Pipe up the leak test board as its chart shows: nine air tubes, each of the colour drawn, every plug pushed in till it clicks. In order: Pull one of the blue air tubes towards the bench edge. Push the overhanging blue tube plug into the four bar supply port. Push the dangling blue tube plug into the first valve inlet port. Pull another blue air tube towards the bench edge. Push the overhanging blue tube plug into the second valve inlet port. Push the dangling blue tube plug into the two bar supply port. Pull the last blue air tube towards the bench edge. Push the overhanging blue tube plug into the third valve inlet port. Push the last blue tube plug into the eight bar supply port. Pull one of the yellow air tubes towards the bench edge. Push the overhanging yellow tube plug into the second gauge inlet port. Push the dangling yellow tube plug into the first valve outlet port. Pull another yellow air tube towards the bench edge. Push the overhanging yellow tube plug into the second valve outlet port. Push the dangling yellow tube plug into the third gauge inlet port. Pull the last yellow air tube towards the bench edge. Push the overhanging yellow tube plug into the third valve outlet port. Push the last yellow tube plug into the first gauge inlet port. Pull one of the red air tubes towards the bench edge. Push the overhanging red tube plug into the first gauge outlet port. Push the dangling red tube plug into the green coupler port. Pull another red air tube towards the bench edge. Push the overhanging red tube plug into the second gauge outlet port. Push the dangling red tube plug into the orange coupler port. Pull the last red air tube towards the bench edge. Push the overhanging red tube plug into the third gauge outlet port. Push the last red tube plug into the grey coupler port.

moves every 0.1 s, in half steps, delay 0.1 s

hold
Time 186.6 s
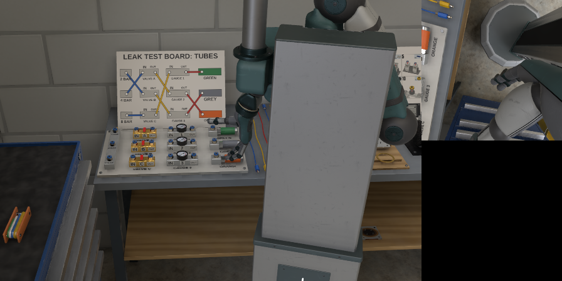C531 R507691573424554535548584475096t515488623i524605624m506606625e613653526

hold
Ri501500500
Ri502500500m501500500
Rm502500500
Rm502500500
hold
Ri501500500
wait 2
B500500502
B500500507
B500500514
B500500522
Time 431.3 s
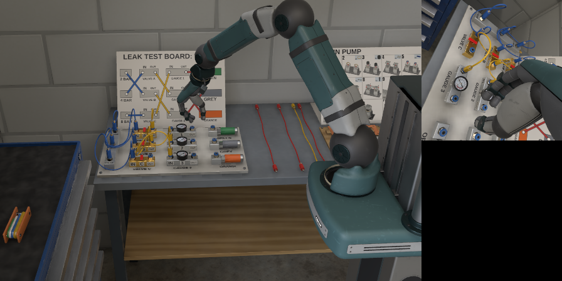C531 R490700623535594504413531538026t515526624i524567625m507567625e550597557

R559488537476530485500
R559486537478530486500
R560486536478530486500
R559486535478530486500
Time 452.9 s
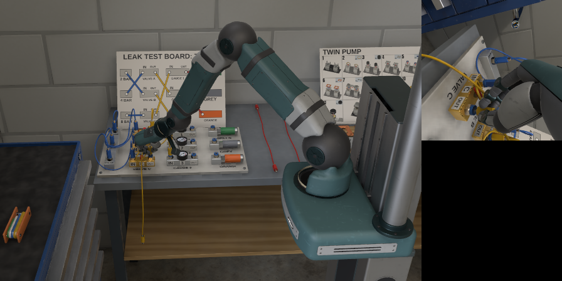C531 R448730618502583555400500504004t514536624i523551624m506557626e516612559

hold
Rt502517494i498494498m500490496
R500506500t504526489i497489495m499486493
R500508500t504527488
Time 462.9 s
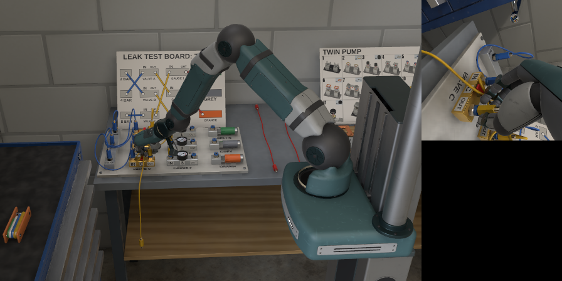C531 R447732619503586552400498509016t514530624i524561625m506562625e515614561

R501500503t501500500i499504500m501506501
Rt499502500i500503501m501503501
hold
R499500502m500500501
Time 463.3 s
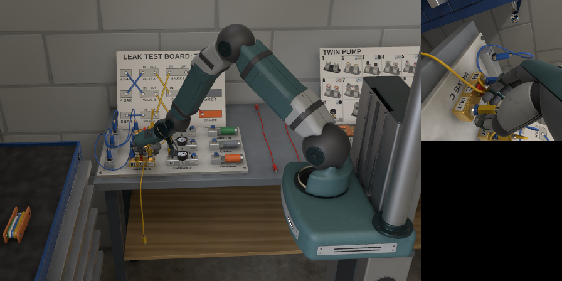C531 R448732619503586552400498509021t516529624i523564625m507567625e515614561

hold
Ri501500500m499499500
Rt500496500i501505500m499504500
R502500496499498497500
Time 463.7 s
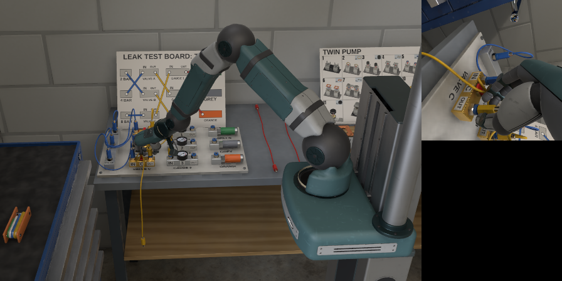C531 R448732619503586552400498509019t515531624i523564625m507566626e515614561

R505496491t500496500i500506500
R503480486
R500462484500498500500
R499448481502496501500i500499500
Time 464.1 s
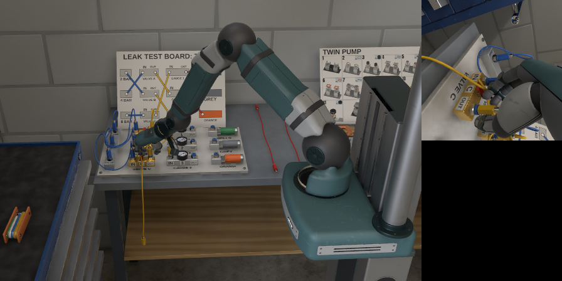C531 R448729617503586552400499508028t515526624i524570625m506569626e517611559

R498440478i500497500m500499500
R501430469500496500500m500498500
R505420455500492500500
R515436431503488499500
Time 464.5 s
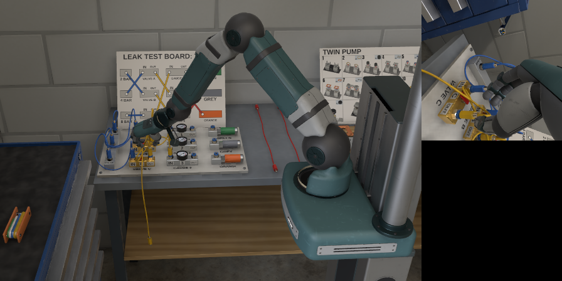C531 R448718613501585552400498505027t515526624i524568625m506569626e521604554

R527466410505484498500
R533502399507480499500
R533528399507480499500
R530558413505482498500
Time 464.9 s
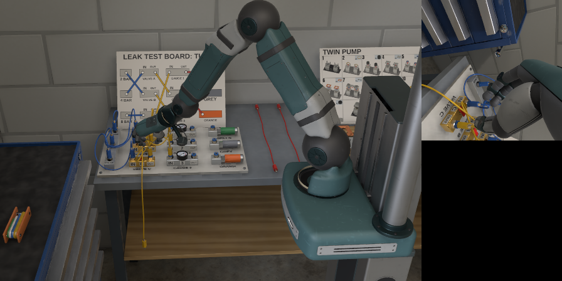C531 R453710597496583555400498494026t515526624i524567625m506568626e528594544

R523582433505486498500
R513600455503490499500
R507608474
R502612488500498500500
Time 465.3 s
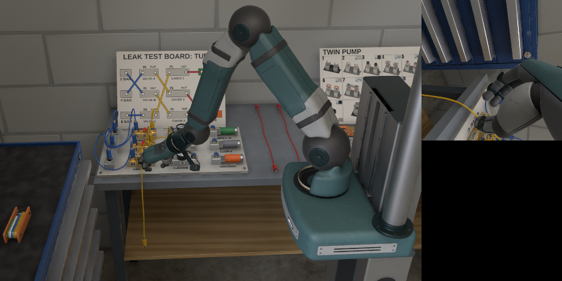C531 R457728582490581558401499484026t515526624i524567625m506568626e517603545

R500612496
R499612497
R501612498
R501612498
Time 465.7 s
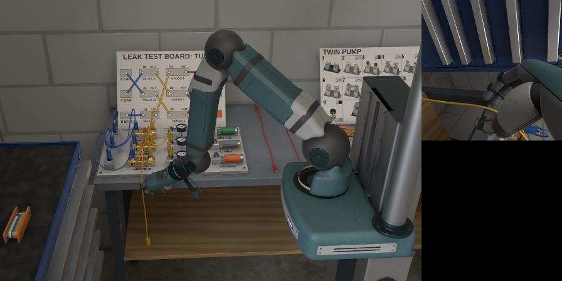C531 R458748581490581558401499483026t515526624i524567625m506568626e507617551

R498612499
R498610499
R499608497
R501590498
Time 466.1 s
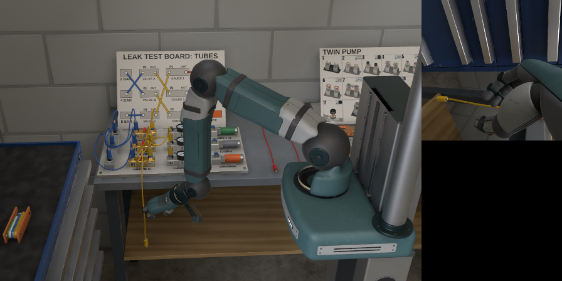C531 R458771581490581558401500483026t515526624i524567625m506568626e498638555

R499566497
R499536497
R499514497
hold
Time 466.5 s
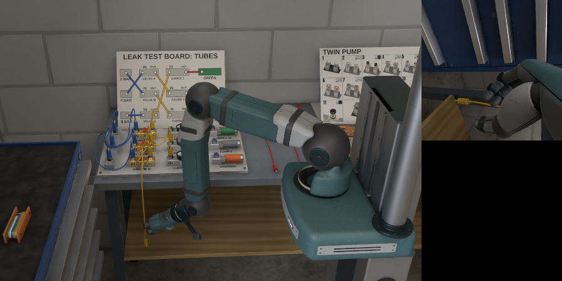C531 R458786581490581558401499483026t515526624i524567625m506568626e495653557

hold
hold
R487512502
R471526507499498497500
R452544512497498496500
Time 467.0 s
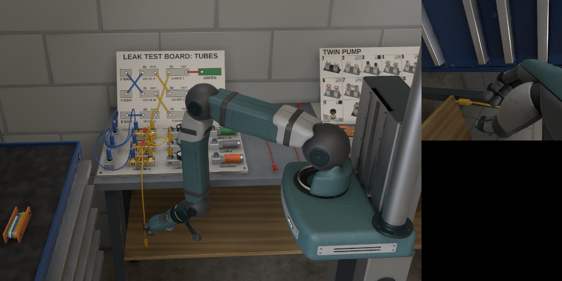C531 R456788581489581558401499483026t515526624i524567625m506568626e495656556

R441556515497498496500
R448562519497498496500
R461558522499500497500
R478550524500502500500
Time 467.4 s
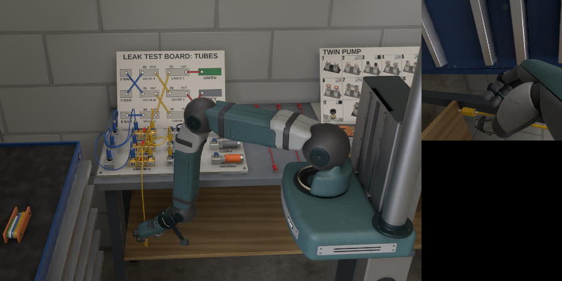C531 R447797585491582556402502482026t515526624i524567625m506568626e494665556

R489540524500504500500
R496532520500504500500
R497526519
R499516511
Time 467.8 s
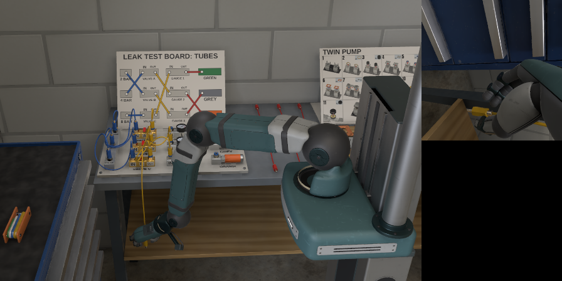C531 R444807590493582556401503484026t515526624i524567625m506568626e496677557

hold
hold
hold
hold
R500502500502500501500
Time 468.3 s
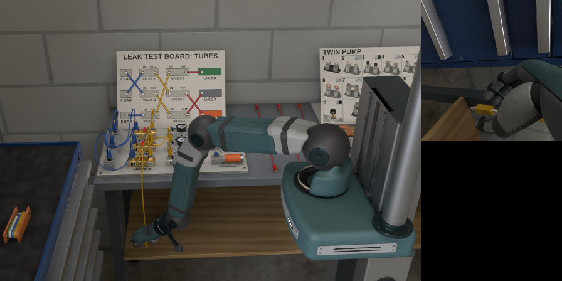C531 R443808591493582557401503484026t515526624i524567625m506568626e496677558

R500502500504498502500
R501502498505496503500
R499500497505496503500
R500500500504498502500
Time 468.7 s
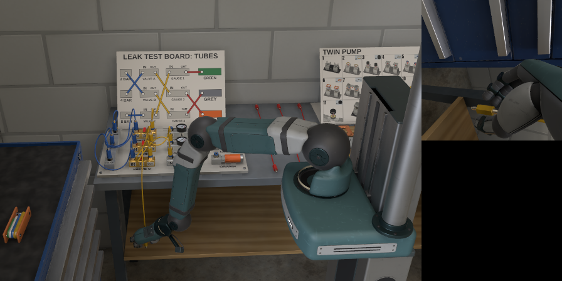C531 R443809591491580559402502483026t515526624i524567625m506568626e496678557

hold
hold
Rt500505500i500496500m500494500
hold
Rt500505500i500496500m500494500
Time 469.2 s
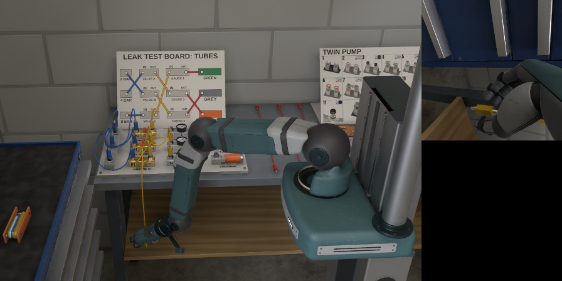C531 R443809591490580559402501482025t515527624i524567625m506567626e496679557

Rt500504500i500495500m500494499
Rt500504500m500494500
Rt500504500i500495500m500494500
Rt500505500i500495500m500495500
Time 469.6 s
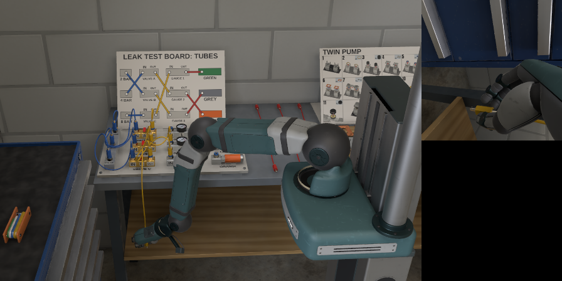C531 R443809591490580559402501482012t515533625i524561625m506559625e496679557

Rt499500500i500495500m500500499
Rt500500499i500495500
Ri500495500
Rt500503499i500497500m500499500
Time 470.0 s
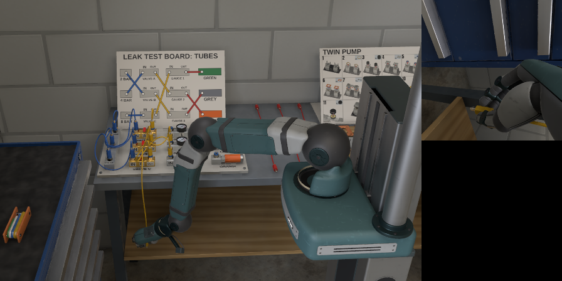C531 R443809591490580559402501482009t515533625i524555626m506558626e496679557

Rt500508499i499499499m500497499
Rt501512497i499498498m500495498
Rm500494497
Ri499496498
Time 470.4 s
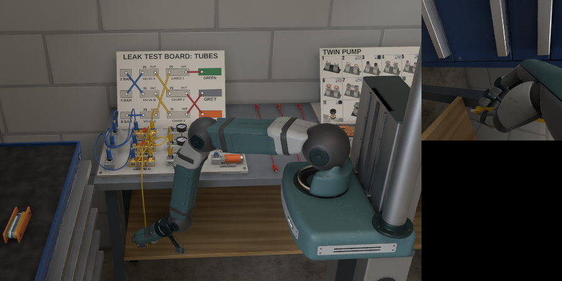C531 R443809591490580559402501482006t515535624i524554625m506558626e496679557

hold
Ri499496499
hold
hold
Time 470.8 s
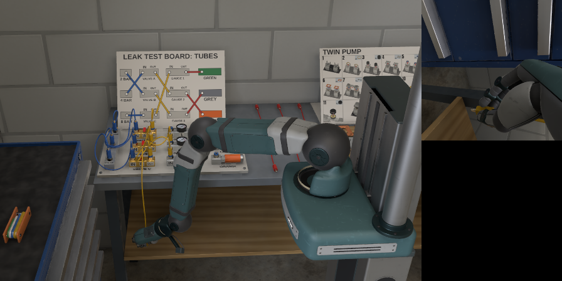C531 R443809591490580559402501482005t516536624i523554625m507558625e496679557

R501482487500498500500
R502460476500496500500
R501434469500494500500
R505420471t500510497m499493497
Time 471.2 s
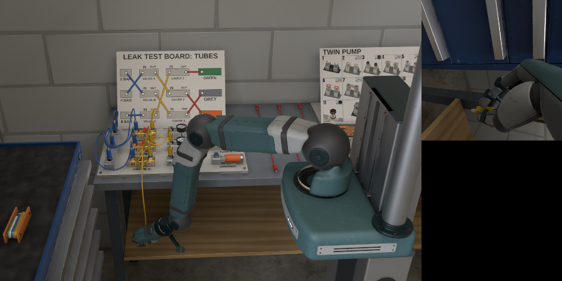C531 R443805589489580559402501481005t516535624i523554625m507557625e495674557

R504406480t500512496i499496498
R506398489t500513496i499495498m499492497
R505390498
R505386503498502499500
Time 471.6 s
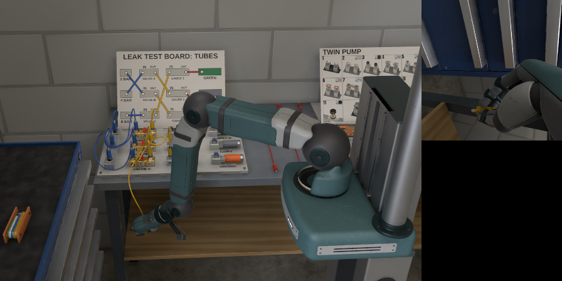C531 R444784584488580559402501479004t516536624i523553625m506557625e494650554

R506382506
R506382506
R506382506498502499500
R506384506
